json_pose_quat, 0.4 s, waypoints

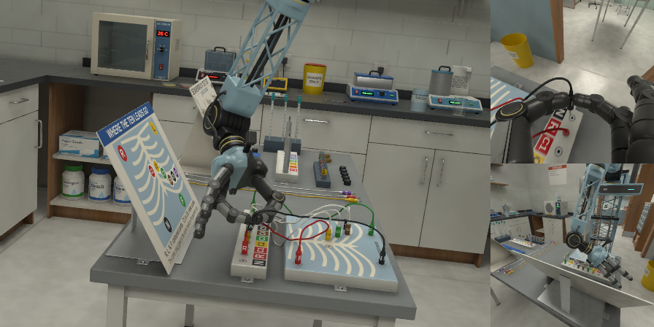R 710 38 914, -13 84 -53, 99 16 1, 3, tips 0 -16 158, 30 98 174, 0 10 161, -30 98 174. Camera 908 1138 1298, -15 -96 -24, -99 13 9
{"arm": {"position": [0.710, 0.038, 0.914], "rotation": [0.365, -0.564, -0.670, -0.317], "gripper": 0.003, "thumb": [0.000, -0.016, 0.158], "index": [0.030, 0.098, 0.174], "middle": [0.000, 0.010, 0.161], "ring": [-0.030, 0.098, 0.174]}}

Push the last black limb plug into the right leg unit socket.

{"arm": {"position": [0.714, 0.055, 0.901], "rotation": [0.372, -0.566, -0.656, -0.334], "gripper": 0.000, "thumb": [0.000, 0.001, 0.146], "index": [0.030, 0.095, 0.175], "middle": [0.000, -0.017, 0.141], "ring": [-0.030, 0.095, 0.176]}}
